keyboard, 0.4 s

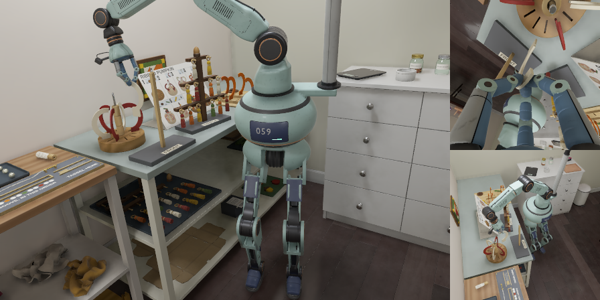R -394 255 1325, 25 95 -18, 41 6 91, 0, tips 0 -11 146, 6 4 144, -4 4 146. Base. Camera 1283, -3 40 92, 100 7 0

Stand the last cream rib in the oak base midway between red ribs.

> a28 f52 s8 e3 l1 z6
